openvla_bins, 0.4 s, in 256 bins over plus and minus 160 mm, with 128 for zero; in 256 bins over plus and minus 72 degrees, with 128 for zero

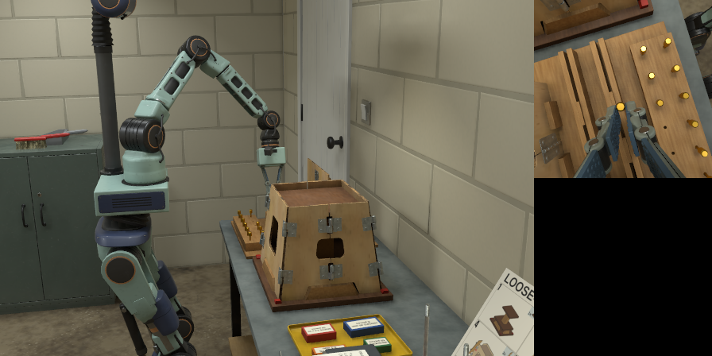R 25 76 2088, 7 100 -4, -99 6 -15, 11. Base. Camera 742, -2 -97 -25

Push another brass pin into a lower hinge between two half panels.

176 128 47 132 128 129 0 128 128 128
